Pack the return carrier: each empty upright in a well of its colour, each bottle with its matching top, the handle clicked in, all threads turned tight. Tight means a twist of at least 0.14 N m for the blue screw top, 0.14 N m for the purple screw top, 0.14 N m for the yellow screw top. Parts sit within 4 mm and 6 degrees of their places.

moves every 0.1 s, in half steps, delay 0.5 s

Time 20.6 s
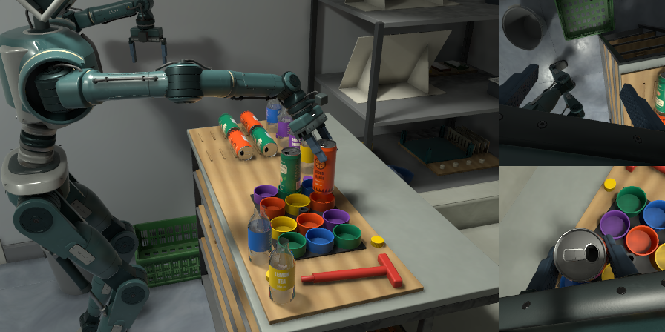C528 R552652541553579468449500414057e463591518 L402632710500600500599500483110e329595712

R500546500
R500544500
R500536500
R500528500
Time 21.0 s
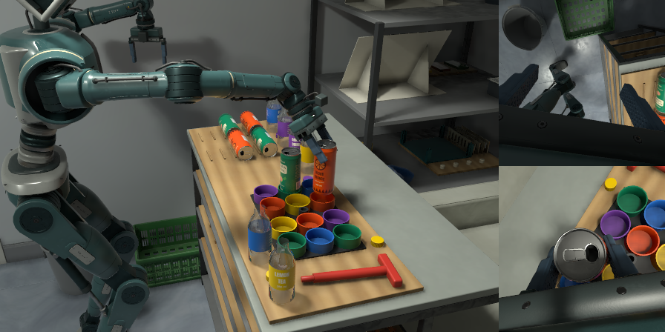C528 R552653541553579468449500414057e463591518 L402632709500600500599500483110e329595712

R500514500
hold
hold
R500504500500500500510
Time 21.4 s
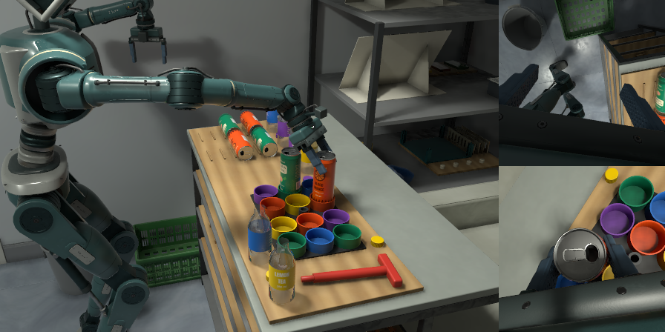C528 R552662541552579468449500414057e463596519 L402632709500600500599500483110e329595712

hold
hold
hold
R500492500
R500464500
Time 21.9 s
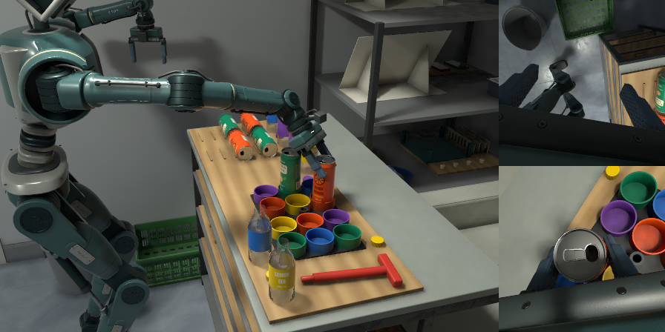C528 R552664541553579468449500414057e463597519 L402632709500600500599500483110e329595712

R500434500
R498422501
R498432501
R500460500
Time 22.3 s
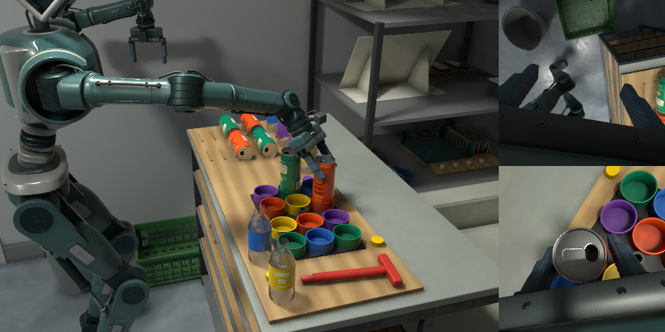C528 R552665541553579468449500414067e463598520 L402632709500600500599500483110e329595712

hold
hold
R500500500
B501500499
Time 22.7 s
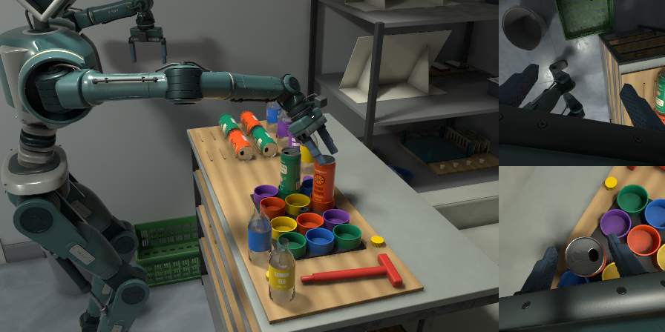C528 R552652541553579469449500414067e463592517 L402632709500600500599500483110e329595712

B510500495
B525499487
L504502500500500500500 B539498480
B543497477
B537498481
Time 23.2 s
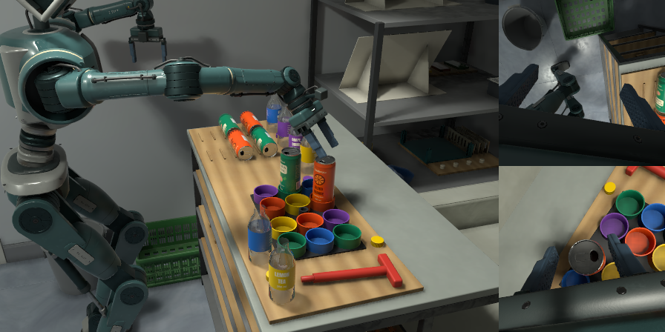C528 R552649541553579468449500414067e462590517 L402632709500600500599500483110e329595712

B522499489
hold
hold
R497496499
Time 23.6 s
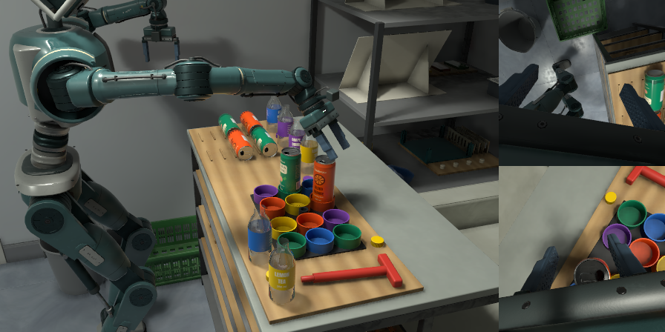C528 R561649536552579466445500416067e468590516 L418632711500600500598500479110e342595715

hold
hold
hold
R497498508500498500475
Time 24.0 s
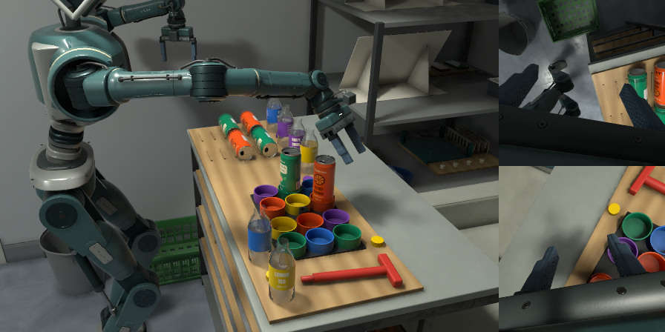C528 R568649533550579465443500418067e477590515 L430632711500600500597500476110e358595718

R486498542501492504500
R476494580505484507500
R464494613506478510500
R458496624507476512500
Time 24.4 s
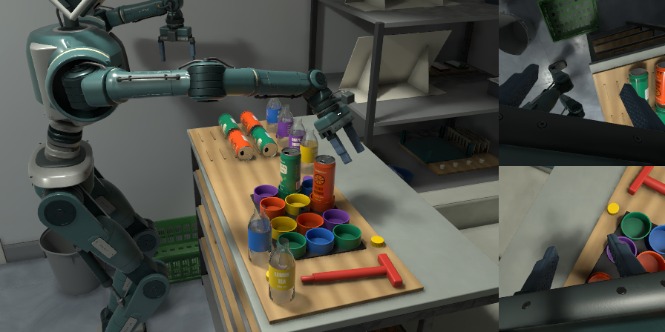C528 R567649533551579465443500418067e476590515 L429632711500600500597500476110e357595718

R456500629507476512500
R456502631505474513500
R456504629505474513500
R456504629505474513500
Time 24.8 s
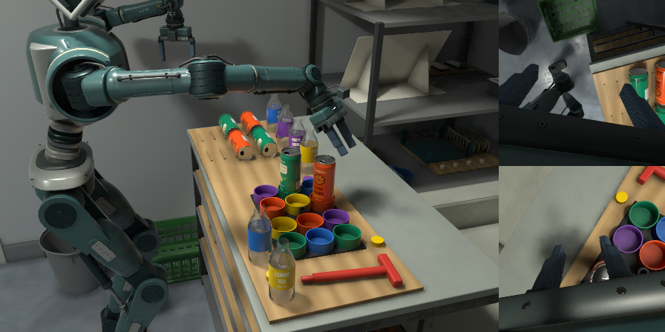C528 R564648544551581470450500414043e476589516 L429632711500600500597500476110e357595718

R456504629505474513500
R454504630503474514500
R454504630503476514500
R456504624501476513500
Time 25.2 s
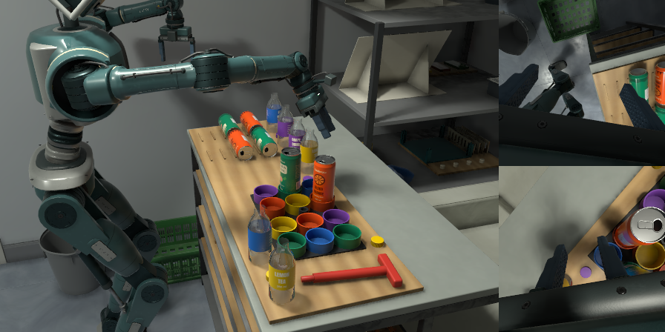C528 R555648571547587483466500406042e477587525 L429632711500600500597500476110e357595718

R463504604502478510500
R471502580501484508500
R483502545500492506500
R494500517501496502500
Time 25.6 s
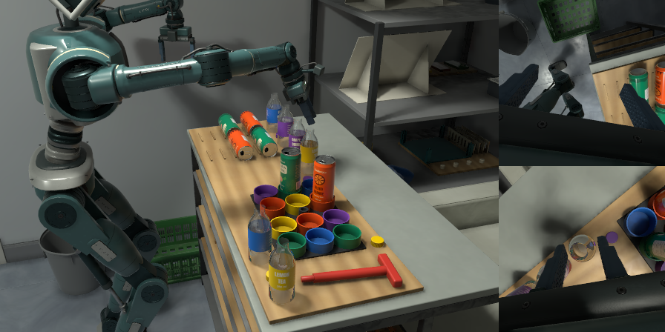C528 R545648598541591493484500401042e477589540 L429632711500600500597500476110e357595718

hold
hold
hold
hold
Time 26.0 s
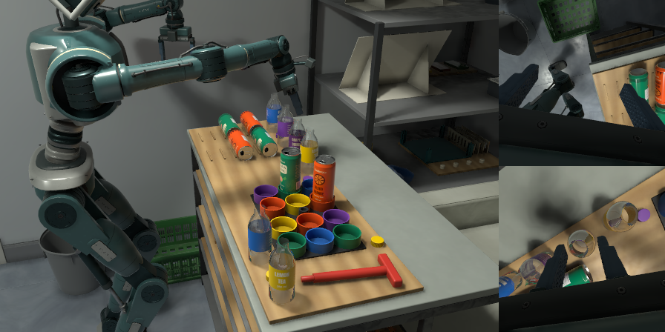C528 R538649618534594499497500400042e473592558 L429632711500600500597500476110e357595718

R502526499
R504550499
R503556501
R501542502500500500497
R498524501
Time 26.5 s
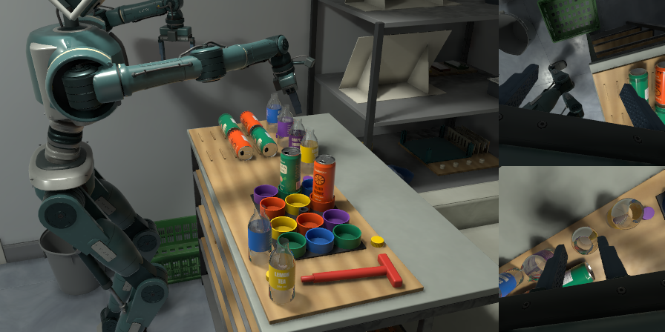C528 R538649619534594500498500400042e473592560 L429632711500600500597500476110e357595718

R499508498500500500497
hold
R502498499500500500497
hold
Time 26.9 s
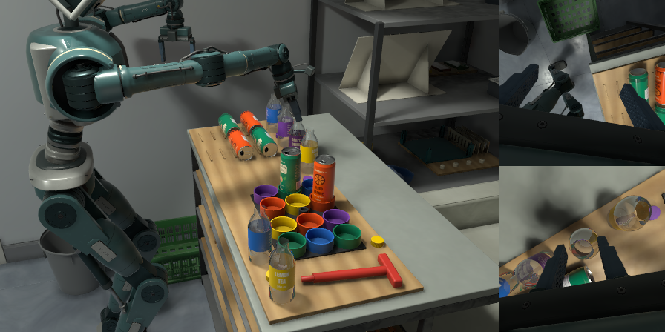C528 R539657619534594500498500400042e473596561 L429632711500600500597500476110e357595718

R500500500500500500497
hold
R500500500500500500497
hold
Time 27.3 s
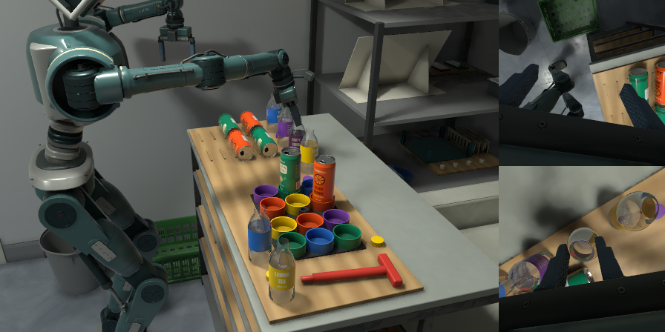C528 R538660619534594500498500400036e472598561 L429632711500600500597500476110e357595718

R500500500500500500497
hold
R500500500500500500497
hold
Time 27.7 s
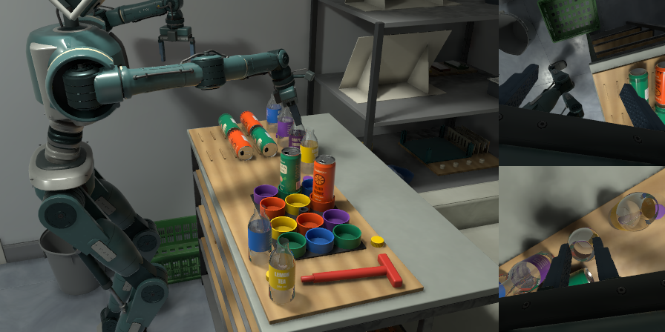C528 R538660619534594500498500400030e472598561 L429632711500600500597500476110e357595718

R499494498500500500497
R497460493500500500497
R493420483500500500497
R487392473
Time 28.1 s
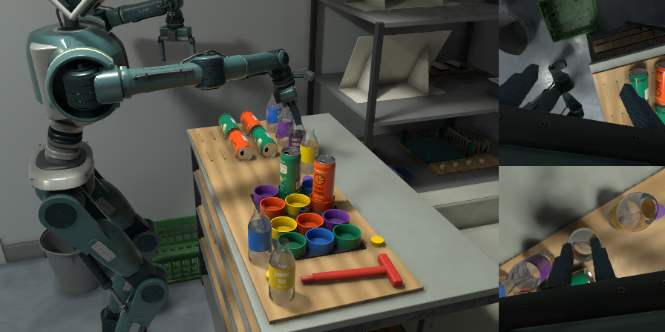C528 R538660619534594500498500400024e472598561 L429632711500600500597500476110e357595718

R482384460500500500497
R481386452
R477398442
R467424421
R457450396e496456379
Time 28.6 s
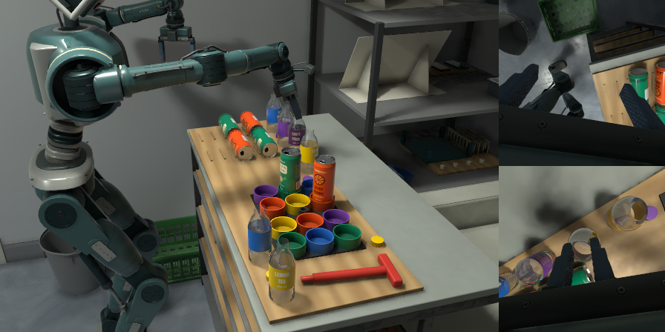C528 R538652617534594500498500400023e474593558 L429632711500600500597500476110e357595718

R452468383
R451474380
R452476381
R452478381
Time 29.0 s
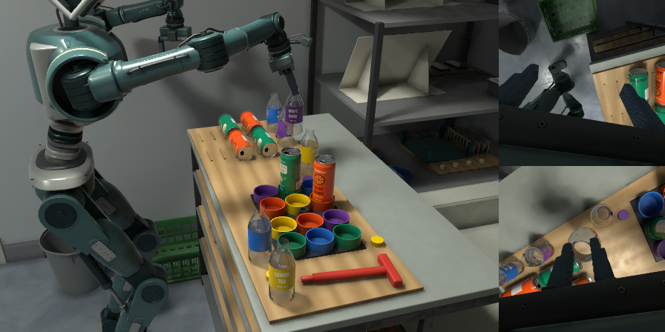C528 R534629608534594500498501400023e475579544 L429632711500600500597500476110e357595718

R451486380
R453500385
R461520406
R475536435
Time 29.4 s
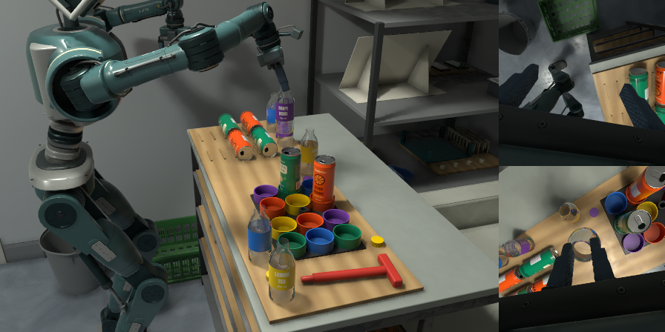C528 R525620585535594500498501400023e473572518 L429632711500600500597500476110e357595718

R487530466
R496514489
hold
hold
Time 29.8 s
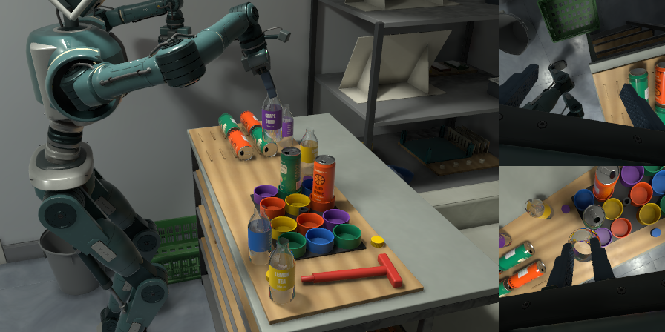C528 R515616561535594500498501400023e464574493 L429632711500600500597500476110e357595718

R502536499499500498500
R502574499e502520495
R502598499e504530494
R500600500e506530498
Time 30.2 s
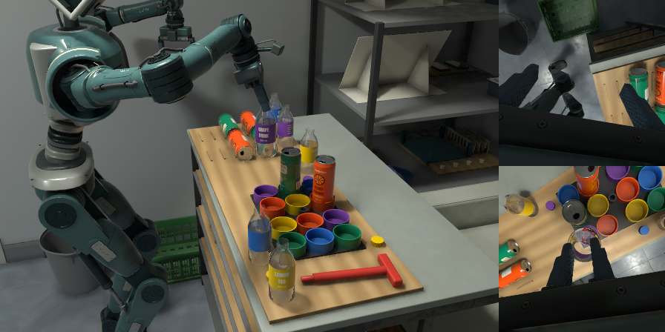C528 R511621552534594500498501400023e459578485 L429632711500600500597500476110e357595718

R500592500
R500576500
R500564500
R500556500
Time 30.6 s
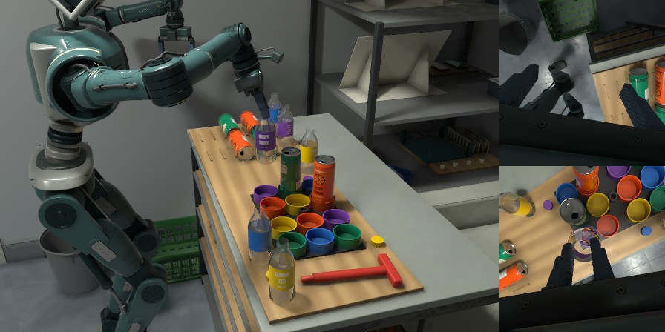C528 R511629552535594500498500400023e460580484 L429632711500600500597500476110e357595718

R500544500
R500532500
R500516500
R500506500
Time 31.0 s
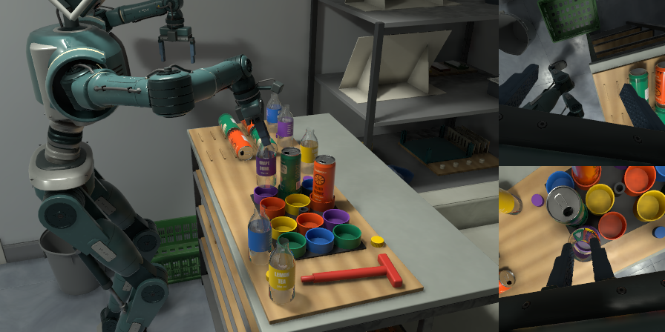C528 R511648552535594500498500400023e461586484 L429632711500600500597500476110e357595718

hold
hold
R500502500500500500513
hold
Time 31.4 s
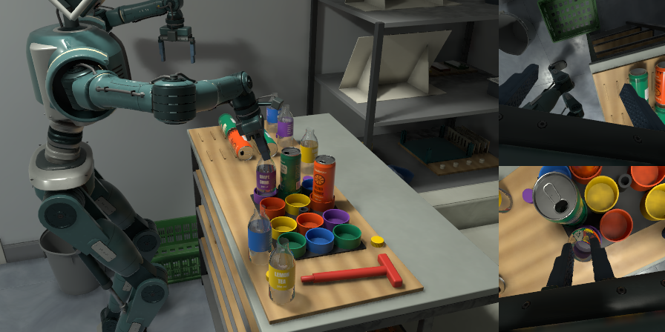C528 R511657552535594500498500400023e462590485 L429632711500600500597500476110e357595718

hold
hold
R498480505501504504500
R499442515501508508500
R499426537502518516534
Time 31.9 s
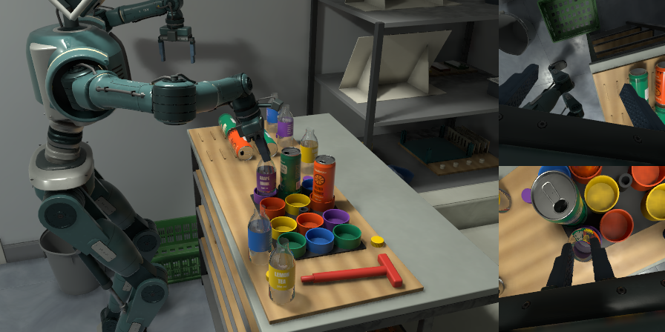C528 R511658552535594500498500400027e462590485 L429632711500600500597500476110e357595718

R498444561504530526500
R497478585506542538500e550480596
R497512602510548543500e550498607
R499536612516552545500
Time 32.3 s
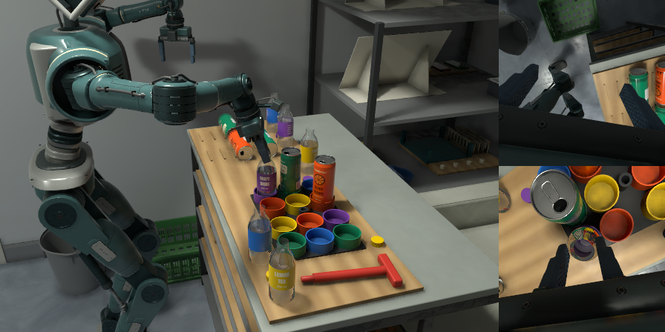C528 R511657552534594500497501400036e462590485 L429632711500600500597500476110e357595718

R499548614522554545500
R500552616527554541500
R501552618530554538500
R504552621535554536500
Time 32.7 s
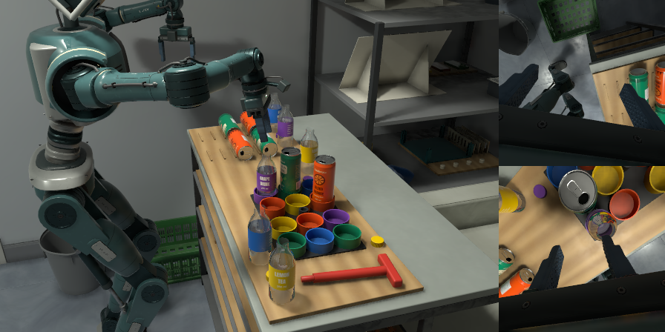C528 R511646564516599497477501403057e469584498 L429632711500600500597500476110e357595718

R509552621538556532500
R510550620541556527500
R513550622544554524500
R513552604539548517500
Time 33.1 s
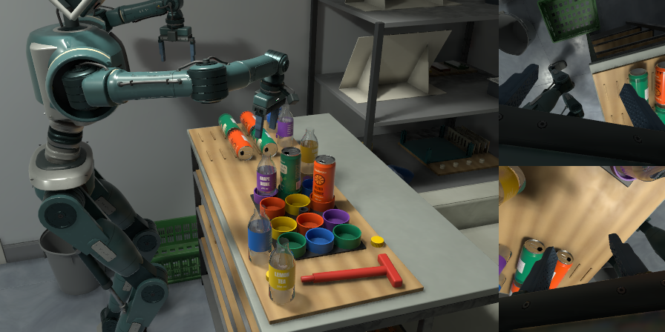C528 R510655587485598511442500419070e477592519 L429632711500600500597500476110e357595718

R512558575530536510500
R510548541519522504500
R506526515
R503506503
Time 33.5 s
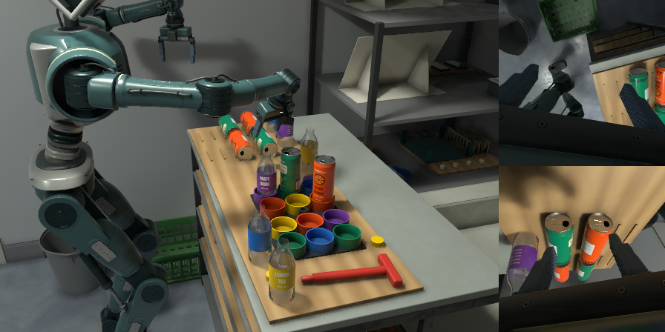C528 R511665612473586544415500448070e478606532 L429632711500600500597500476110e357595718

hold
hold
R499532498502500499500
R499560498
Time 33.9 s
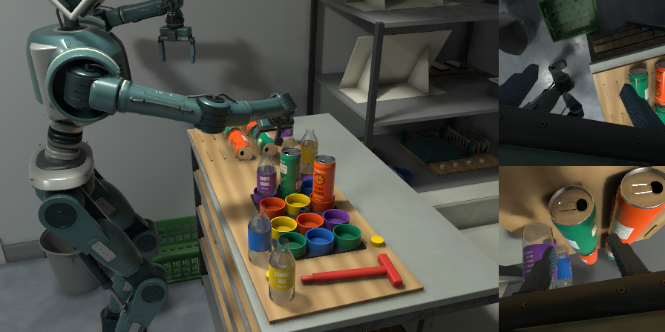C528 R513676629480572567404499472070e475619538 L429632711500600500597500476110e357595718

R497566499
R500548500499502498497
R500526500
R502510499500500500497
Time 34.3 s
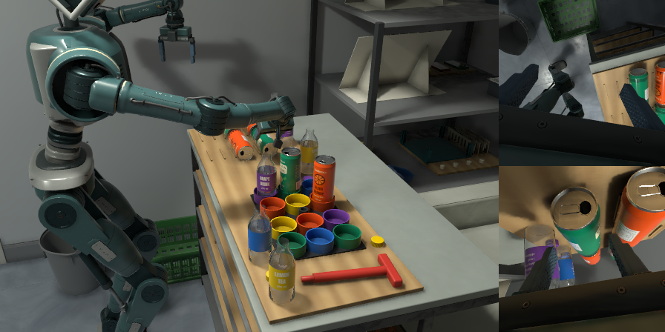C528 R513677629481571568404501473070e475620538 L429632711500600500597500476110e357595718

hold
R500500500500500500497
hold
R500500500500500500497
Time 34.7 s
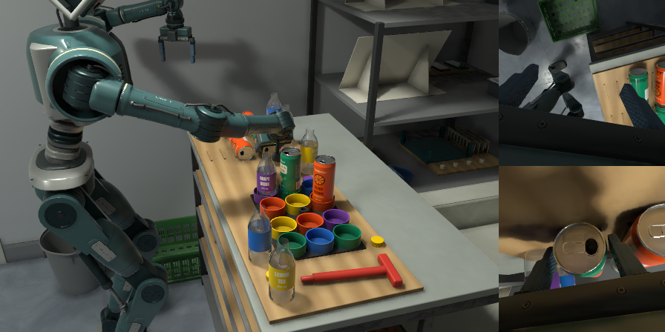C528 R513689629482571568404501473067e472626542 L429632711500600500597500476110e357595718

hold
R500500500500500500497
hold
R500494496498500501500
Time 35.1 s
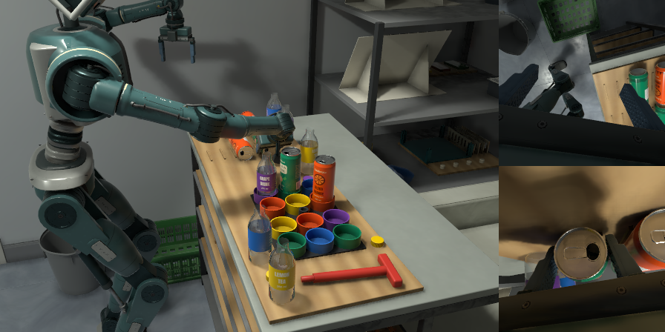C528 R513690629482571568404501473062e472627543 L429632711500600500597500476110e357595718

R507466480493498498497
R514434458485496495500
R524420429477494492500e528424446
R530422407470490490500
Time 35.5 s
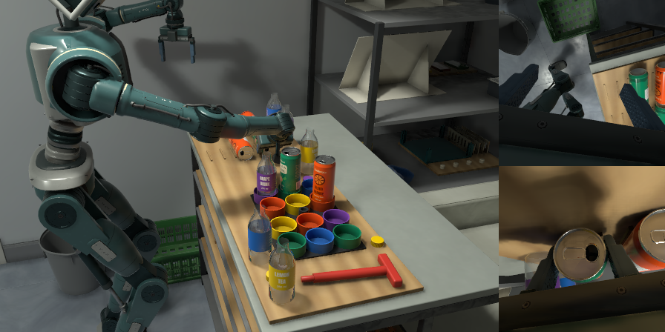C528 R513690629482571568404501473057e472627542 L429632711500600500597500476110e357595718

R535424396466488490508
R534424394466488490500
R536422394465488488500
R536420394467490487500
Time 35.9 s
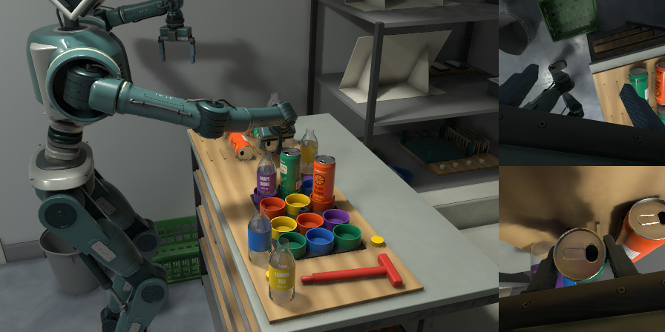C528 R515681623482576563404501471057e474621538 L429632711500600500597500476110e357595718

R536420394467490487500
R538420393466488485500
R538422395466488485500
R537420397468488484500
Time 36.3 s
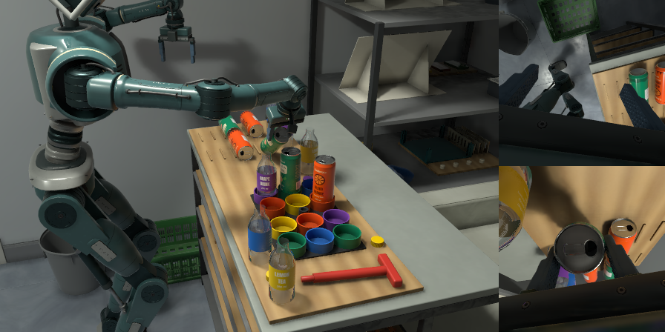C528 R522665602484589542407501463057e478605528 L429632711500600500597500476110e357595718

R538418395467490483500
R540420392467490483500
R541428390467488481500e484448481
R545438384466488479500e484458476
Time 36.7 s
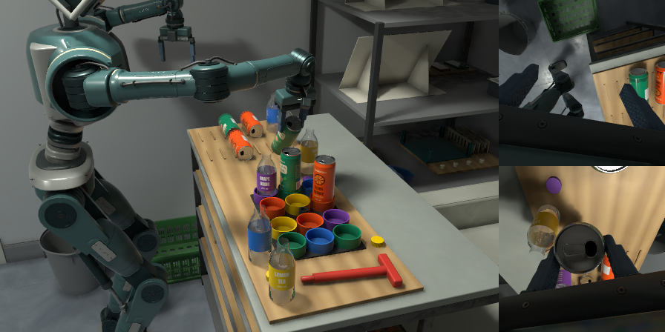C528 R530648580492598519410501456056e477592522 L429632711500600500597500476110e357595718

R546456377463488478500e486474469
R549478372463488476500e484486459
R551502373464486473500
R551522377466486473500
